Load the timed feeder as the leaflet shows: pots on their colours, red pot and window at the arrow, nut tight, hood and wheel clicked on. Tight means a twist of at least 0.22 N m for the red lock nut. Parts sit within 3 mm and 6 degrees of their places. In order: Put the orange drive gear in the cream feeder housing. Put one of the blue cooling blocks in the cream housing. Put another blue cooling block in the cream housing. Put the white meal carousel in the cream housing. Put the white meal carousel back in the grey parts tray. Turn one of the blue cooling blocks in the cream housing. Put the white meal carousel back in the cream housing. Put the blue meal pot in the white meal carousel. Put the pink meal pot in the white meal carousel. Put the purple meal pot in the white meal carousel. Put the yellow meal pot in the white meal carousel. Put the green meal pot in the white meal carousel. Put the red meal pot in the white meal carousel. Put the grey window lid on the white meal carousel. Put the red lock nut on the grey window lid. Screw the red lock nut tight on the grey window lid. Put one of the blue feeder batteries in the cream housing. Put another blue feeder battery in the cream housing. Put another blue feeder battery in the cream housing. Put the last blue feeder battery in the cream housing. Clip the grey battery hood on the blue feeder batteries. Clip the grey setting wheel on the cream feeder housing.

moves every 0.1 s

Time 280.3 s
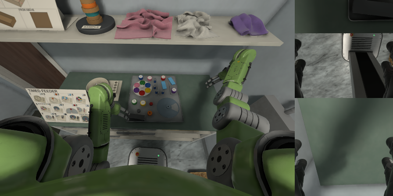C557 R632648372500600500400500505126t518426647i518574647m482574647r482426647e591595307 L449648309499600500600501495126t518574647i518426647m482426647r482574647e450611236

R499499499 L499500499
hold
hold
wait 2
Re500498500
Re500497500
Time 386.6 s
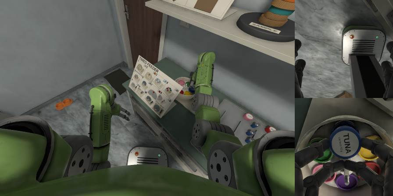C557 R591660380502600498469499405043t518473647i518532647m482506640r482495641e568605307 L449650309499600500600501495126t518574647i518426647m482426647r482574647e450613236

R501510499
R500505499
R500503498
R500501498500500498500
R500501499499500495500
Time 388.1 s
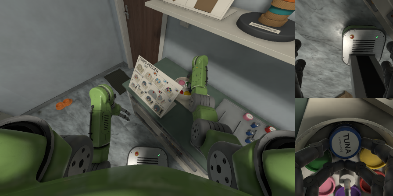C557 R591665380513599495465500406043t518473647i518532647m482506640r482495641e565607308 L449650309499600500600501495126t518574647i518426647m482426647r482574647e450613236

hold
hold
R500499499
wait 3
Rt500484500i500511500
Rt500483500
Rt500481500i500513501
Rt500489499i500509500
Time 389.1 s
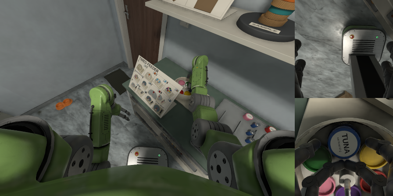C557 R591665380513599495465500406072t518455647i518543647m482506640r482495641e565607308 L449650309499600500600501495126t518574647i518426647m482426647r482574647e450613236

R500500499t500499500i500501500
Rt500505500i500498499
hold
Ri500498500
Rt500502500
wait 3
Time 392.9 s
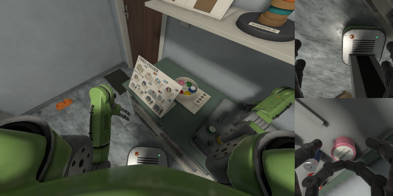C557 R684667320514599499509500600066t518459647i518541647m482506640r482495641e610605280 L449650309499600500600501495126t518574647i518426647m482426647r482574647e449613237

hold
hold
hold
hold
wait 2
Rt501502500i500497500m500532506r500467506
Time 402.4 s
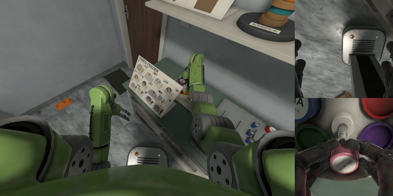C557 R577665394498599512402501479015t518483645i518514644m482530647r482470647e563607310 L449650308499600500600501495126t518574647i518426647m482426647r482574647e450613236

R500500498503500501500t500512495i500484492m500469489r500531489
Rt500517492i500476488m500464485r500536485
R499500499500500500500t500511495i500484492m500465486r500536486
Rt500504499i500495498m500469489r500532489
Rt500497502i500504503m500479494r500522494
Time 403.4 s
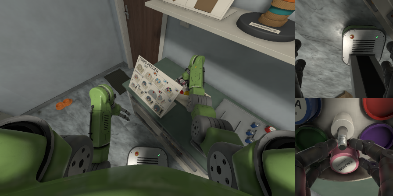C557 R577666394497599515402501479012t518485644i518513643m482530647r482470647e563609309 L449650309499600500600501495126t518574647i518426647m482426647r482574647e450613236

Ri500480490
Rt500507497i500490495r500535486
Rt500499500i500501501m500474492r500526492
Rt500493503i500510504m500484496r500515496
Rt500488504i500517506m500493499r500506499
Rt500492503i500512504m500491498r500509498
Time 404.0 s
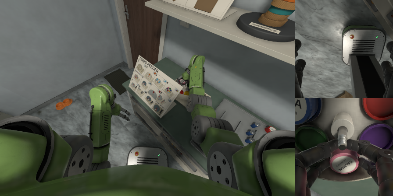C557 R577666394497599515402501479011t518485644i518512643m482530647r482470647e563609309 L449650309499600500600501495126t518574647i518426647m482426647r482574647e450613236

Rt500505498i500494497m500478493r500523493
Rt500516493i500478489m500466487r500535487
Rt500516493i500478489m500465486r500536486
Rt500509496i500487494
Rt500502499i500498500m500471490r500529490
Rt500495502i500507504m500481495r500519495
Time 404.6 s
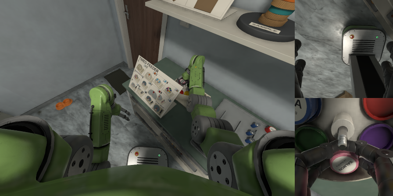C557 R577666394497599515402501479000t518492641i518503639m482530646r482470647e563609309 L449650309499600500600501495126t518574647i518426647m482426647r482574647e450613236

Rt500488504i500516506m500492498r500508498
Rm500492499r500508499
Rt500502499i500497499m500479494r500521494
Rt500509497i500489496m500511500r500489500
hold
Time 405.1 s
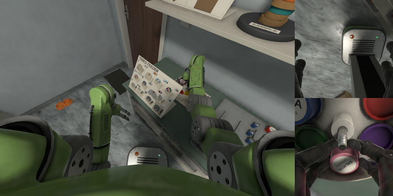C557 R577666394497599515402501479007t518487643i518510642m482531647r482469647e563609309 L449650309499600500600501495126t518574647i518426647m482426647r482574647e450613236

Ri500494498m500513501r500487501
Ri500497499m500509500r500491500
Rt500501500m500502500r500498500
Rm500499499r500501499
Rm500498500r500502500
Rm500498500r500502500
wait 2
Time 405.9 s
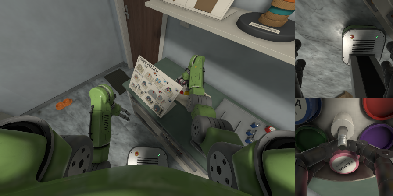C557 R577666394497599515402501479000t518491642i518505640m482541647r482459647e563609309 L449650309499600500600501495126t518574647i518426647m482426647r482574647e450613236

R500489499
R500477498
R503465495
R507462489499498500500
R519469477499496500500
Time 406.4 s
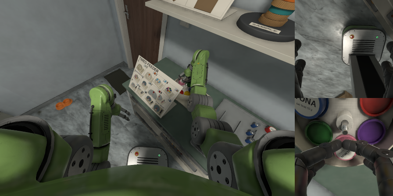C557 R579654392497599515402501478000t518491642i518505640m482541647r482459647e564608309 L449650309499600500600501495126t518574647i518426647m482426647r482574647e450613236

R530481464499495500500
R537494456498494500500
R539501454497494500500
R539505454497494500500
R539505454498495500500
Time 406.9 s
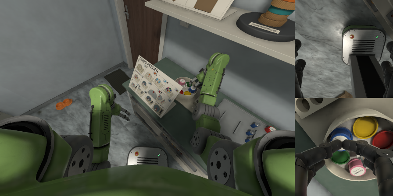C557 R596650372496599513405501468000t518491642i518505640m482541647r482459647e571615297 L449650309499600500600501495126t518574647i518426647m482426647r482574647e450613236

R539504454498496499500
R539504453497496499500
R538505454497496499500
R539505454498496499500
R539505454498497499500
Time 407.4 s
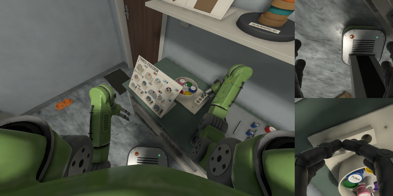C557 R616652349497599510408501462000t518491642i518505640m482541647r482459647e577618284 L449650309499600500600501495126t518574647i518426647m482426647r482574647e450613236

R539504454498498500500
R538504454498498500500
R538504454498498499500
R537505454498498499500
R537504454498498499500
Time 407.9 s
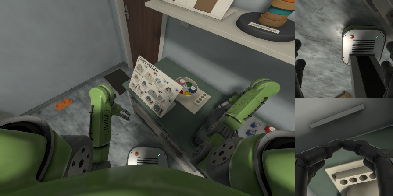C557 R636655326497600508409500458000t518491642i518505640m482541647r482459647e584618273 L449650309499600500600501495126t518574647i518426647m482426647r482574647e450613237

R537504455498498499500
R538503455498498499500
R538504455498498499500
R538503455498498498500
R537503455498498498500
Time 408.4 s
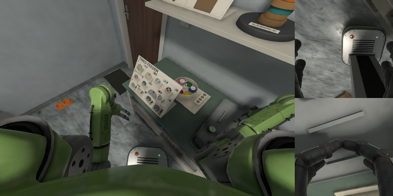C557 R656658303497600505411500455000t518491642i518505640m482541647r482459647e592616265 L449650309499600500600501495126t518574647i518426647m482426647r482574647e450613237

R537503454499497499500e519488485 Le500501500
R537503454499497499500
R537503455499497498500
R537504455498496498500
R537503455498496498500
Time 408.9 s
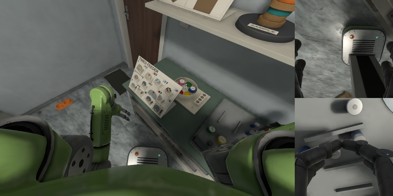C557 R676661280498600503414499449000t518491642i518505640m482541647r482459647e604611258 L449651309499600500600501495126t518574647i518426647m482426647r482574647e450614237

R537504456499495498500
R536504456499495498500
R534506459499495498500
R530507464499496498500
R523509473499496498500
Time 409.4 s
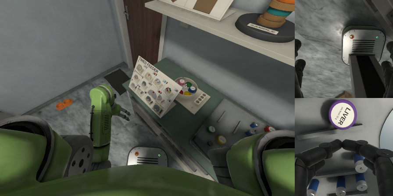C557 R694664259498600501418499442000t518491642i518505640m482541647r482459647e618601250 L449651309499600500600501495126t518574647i518426647m482426647r482574647e449614237

R516509481499497498500
R508506490
hold
hold
hold
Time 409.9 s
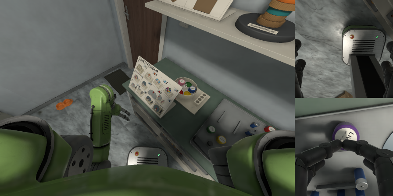C557 R699667253500600500420500440000t518491642i518505640m482541647r482459647e622597248 L449651309499600500600501495126t518574647i518426647m482426647r482574647e449614237

R499499500
Rt500481505i500523506m500488500r500512500
R499500500t500475505i500529506m500493500r500507500
R499500500t500474503i500531505m500501500r500499500
R499500500i500518501
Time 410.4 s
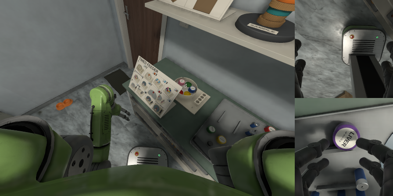C557 R699668253500600500420500440048t518467647i518531647m482535647r482465647e622598248 L449651309499600500600501495126t518574647i518426647m482426647r482574647e449614237

R499500500i500509500m500505500
hold
R499501499
hold
R498501499
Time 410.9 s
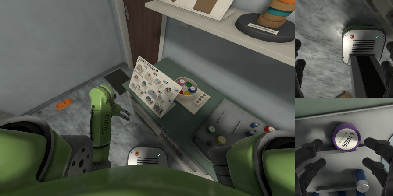C557 R699668253500600500420500440063t518460647i518540647m482539647r482461647e622597248 L449651309499600500600501495126t518574647i518426647m482426647r482574647e449614237

R497504499
R495508498
R496510498e498509499
R497510499
R498509500
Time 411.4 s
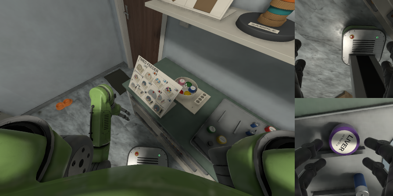C557 R698672253500600500420500440063t518460647i518540647m482540647r482461647e622600248 L449650309499600500600501495126t518574647i518426647m482426647r482574647e450614237

R499505500
R498503499
hold
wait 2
R499499500
Rt500503500i500497500m500497500r500503500
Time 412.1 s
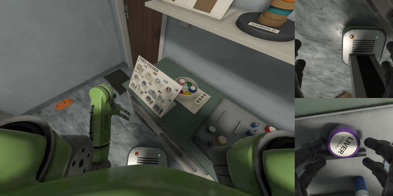C557 R698674253500600500420500440063t518460647i518540647m482540647r482461647e622600248 L449650309499600500600501495126t518574647i518426647m482426647r482574647e450614237

Rt500508500i500492500m500492500r500508500
R499500500t500512500i500488500m500488500r500512500
Rt500512500i500488500m500488500r500513500
Rt500509500i500488500m500487500r500513500
Rt500499500i500500499m500487500r500513500
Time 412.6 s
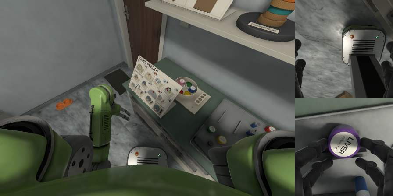C557 R698674253500600500420500440046t518470648i518532648m482525647r482475647e622600248 L449650309499600500600501495126t518574647i518426647m482426647r482574647e450614237

R498500499t500502499i500497499
Rt500512497i500484496m500491496r500510496
R499498499t500522493i500472491m500482490r500518490
R499492500t500527490i500463486m500476486r500525485
R499485500m500482491r500518490
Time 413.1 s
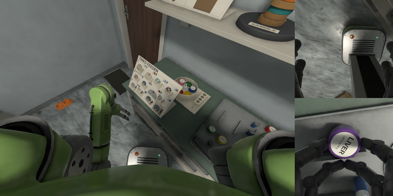C557 R698673253500600500420500440044t518472647i518531647m482506640r482495640e621600248 L449650309499600500600501495126t518574647i518426647m482426647r482574647e449614237

R499479499t500526491i500462486r500514494
R498477499i500462485
R499483499
R498494500
hold
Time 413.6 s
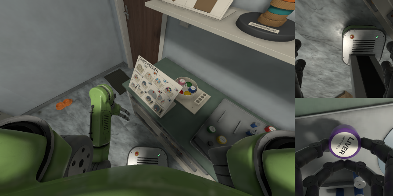C557 R698665253500600500420500440043t518472646i518531647m482506641r482495641e621599248 L449650309499600500600501495126t518574647i518426647m482426647r482574647e450614237

hold
hold
hold
R498498500
hold
hold
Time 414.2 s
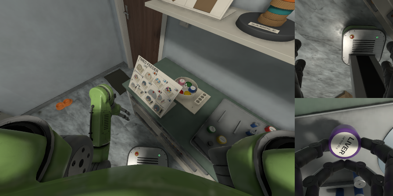C557 R698665253500600500420500440043t518472646i518531647m482506641r482495641e621599248 L449650309499600500600501495126t518574647i518426647m482426647r482574647e450614237

hold
R498496499 L499498500
R498490499e500490500 L499491500e500488499
R499481500e501480500 L499482499e500479499
R499475500e501474500 L499476499e500475499
R498475499e501476500 L499476499e500476500
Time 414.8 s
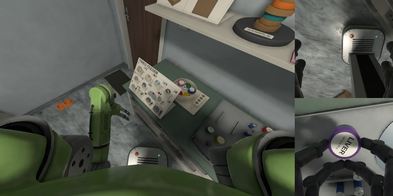C557 R698665253500600500420500440043t518472646i518531647m482506641r482495641e620599248 L449649309499600500600501495126t518574647i518426647m482426647r482574647e449613237

R499477499e501477500 L499478500e500478500
R499484500e501483500 L499485500e500485500
R498492500
hold
hold
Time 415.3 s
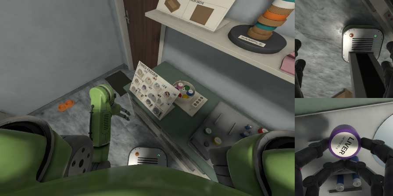C557 R698665253500600500420500440043t518472646i518531647m482506641r482495641e620599248 L449650309499600500600501495126t518574647i518426647m482426647r482574647e449613237

hold
R492498506500504500500
R485498514500509500500
R477498523500514500500
R472497528500517500500
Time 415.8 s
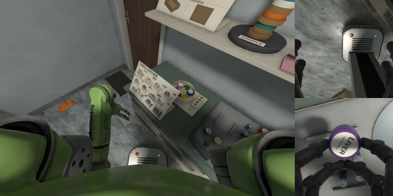C557 R693665258500600500414500449043t518472646i518531647m482506641r482495641e615604250 L449649309499600500600501495126t518574647i518426647m482426647r482574647e449613237

R465497534500520500500
R462497538500522501500
R461497540500523501500
R461496540500523501500
R460497540500523501500
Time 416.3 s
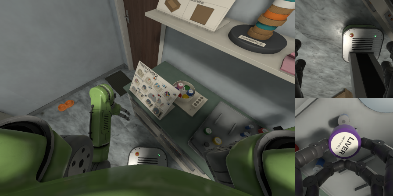C557 R674663277501600500401501485043t518472646i518531647m482506641r482495641e601615257 L449649309499600500600501495126t518574647i518426647m482426647r482574647e450613237

R460497541501523501500
R460497540501522501500
R460496540500521501500
R460496540500521501500
R460497541500521501500
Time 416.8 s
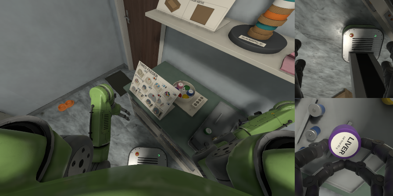C557 R654662298501600500403501524043t518472646i518531647m482506641r482495641e588621264 L449649309499600500600501495126t518574647i518426647m482426647r482574647e450613237

R460497541500520501500
R460497540501520501500e483498512 Le500501500
R460496540501520501500
R461496540500520501500
R460497540500519501500
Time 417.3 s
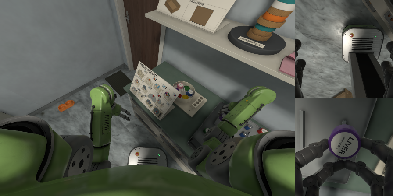C557 R634662319500600499418501557043t518472646i518531647m482506641r482495641e580623270 L449651309499600500600501495126t518574647i518426647m482426647r482574647e450614237

R461496540501519500500
R461496539501519500500
R461496539501520500500
R460496539501520501500
R460497539501520501500
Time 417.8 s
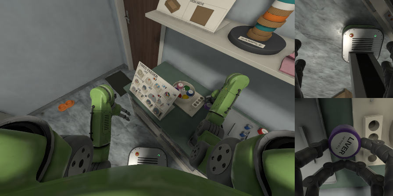C557 R614660340500600500443501582043t518472646i518531647m482506641r482495641e574624280 L449651309499600500600501495126t518574647i518426647m482426647r482574647e450614237

R461496539500520500500
R461496540500521500500
R461496540501521500500
R460496539501522500500
R461496538501522500500
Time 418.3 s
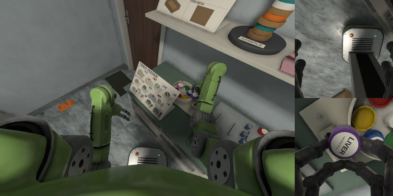C557 R594659360501600499477501597043t518472646i518531647m482506641r482495641e568622293 L449651309499600500600501495126t518574647i518426647m482426647r482574647e450614236

R461496539501522501500
R461497539502523501500
R462500538502523500500
R467507533501520500500
R472514528501517500500
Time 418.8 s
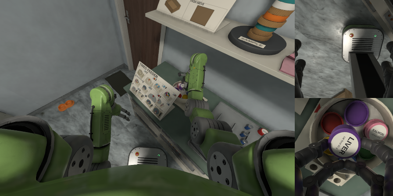C557 R575660380500600499516501599043t518472646i518531647m482506641r482495641e561614307 L449651309499600500600501495126t518574647i518426647m482426647r482574647e450614236

R480518520502513500500
R487517513502509500500
R494510506
hold
R501500499
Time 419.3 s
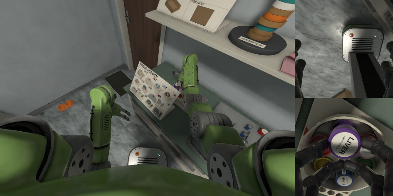C557 R568667387500600499529500596043t518472646i518531647m482506641r482495641e558610310 L449651309499600500600501495126t518574647i518426647m482426647r482574647e450614236

hold
hold
hold
hold
R501499498
R502499498
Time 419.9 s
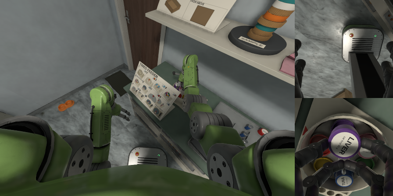C557 R569667387500600500529500596043t518472646i518531647m482506641r482495641e558610310 L449651309499600500600501495126t518574647i518426647m482426647r482574647e450614236

hold
hold
hold
R500507498502501505500
R500517496503501509500
R501523496503500509500
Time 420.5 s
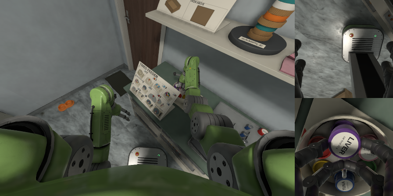C557 R569670386494600502530500595043t518472646i518531647m482506641r482495641e560612309 L450651309499600500600501495126t518574647i518426647m482426647r482574647e450614236

R501521497502500507500
R500516498502500504500
R499509498
R500504498
R502501498
